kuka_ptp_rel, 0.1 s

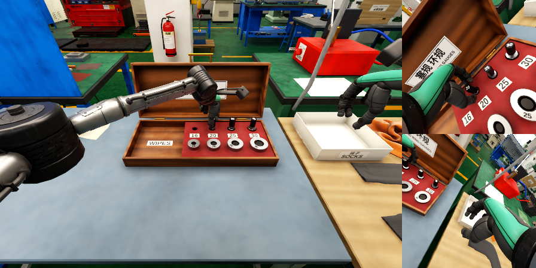R joints 99 85 -76 117 76 -73 35, 491 -355 205, 0 0 -100, 100 -5 0, 32, tips 15 23 124, 24 70 125, 6 70 125, -10 40 66, -21 40 59. L joints 90 10 -86 63 56 -61 46, 661 -41 66, 0 0 -100, -97 24 0, 32, tips 15 -23 124, 24 -70 125, 6 -70 125, -10 -41 65, -21 -39 59. Torso joints 231. Base. Head 0 33. Camera 151 0 450, 75 0 -66, 0 -100 0

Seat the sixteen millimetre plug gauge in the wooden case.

R: GRIP(31.4)
L: PTP_REL {A1 0.34, A2 0.03, A3 0.29, A4 0.11, A5 0.23, A6 -0.45, A7 -0.19}
L: GRIP(43.8)
L: SET_ring({ring_x 0.0, ring_y 1.0, ring_z 0.9})
